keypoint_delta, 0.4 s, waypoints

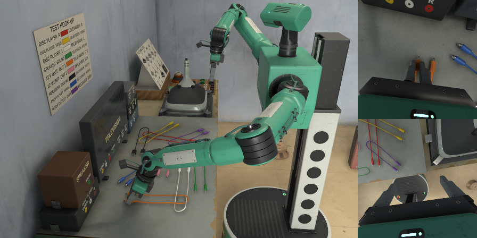R 160 537 1594, -14 99 2, 11 0 99, 110. L -199 793 937, -50 87 5, 11 0 99, 11. Base. Camera 809, -1 44 90, 100 2 0

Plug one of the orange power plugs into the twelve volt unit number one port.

R499500499 L501489499499501490501501511 B500500500
